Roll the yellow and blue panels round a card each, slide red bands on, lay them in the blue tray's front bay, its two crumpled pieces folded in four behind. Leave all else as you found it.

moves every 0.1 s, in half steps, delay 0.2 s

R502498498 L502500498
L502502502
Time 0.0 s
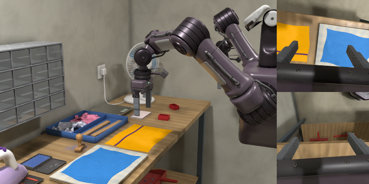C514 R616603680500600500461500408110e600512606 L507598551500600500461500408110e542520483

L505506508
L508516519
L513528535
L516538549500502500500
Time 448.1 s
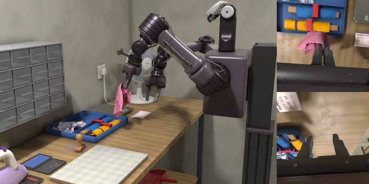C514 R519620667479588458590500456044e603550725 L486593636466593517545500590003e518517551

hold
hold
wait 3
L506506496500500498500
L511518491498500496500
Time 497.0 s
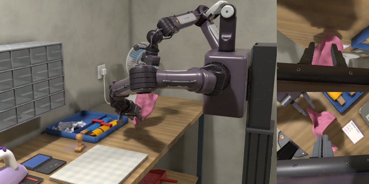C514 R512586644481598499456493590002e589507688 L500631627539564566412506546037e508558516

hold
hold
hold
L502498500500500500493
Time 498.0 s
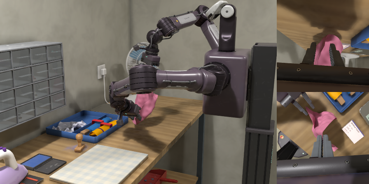C514 R512586644481598499456493590002e588507688 L500632627539564566412506546025e508558516

L502498500
L502498500500500500493
hold
L502498502498500500496
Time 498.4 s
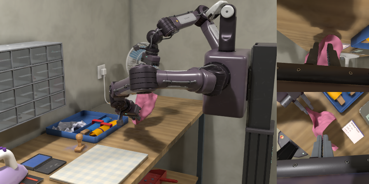C514 R512586644481598499456493590002e588507688 L500632627539564566412506546011e508558516

hold
L504498502500500500497
hold
L502500500
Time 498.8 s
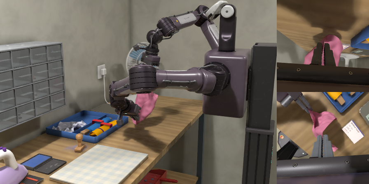C514 R512586644481598499456493590002e588507688 L500631627539564566412506546002e508558516

hold
hold
L504498500500500500504
hold
L507498493498500502500
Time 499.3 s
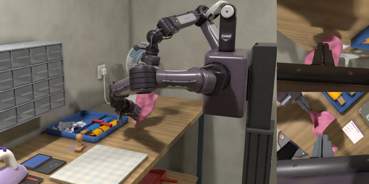C514 R512586644481598499456493590002e588507688 L500632627539564566412506546002e508558516

R502500502498502498500 L513498485496498504500e507488489
R502500502494502497500 L520496476492496505500
R502500502492500497500 L524496470490496505500
R500500502492500495500 L527496466490498505500
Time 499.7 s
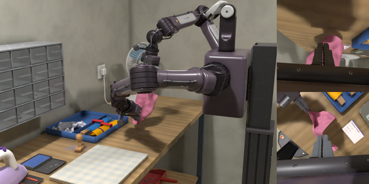C514 R512586644482598498457494590002e588508689 L502632624537566565411506545002e510556513

R498500504491500493500 L529496461488498505500
R498502502491500493500 L529494461487496507500
R498502502491500493500 L529494461487496507500
R498504504492500495500 L527494464485496507500
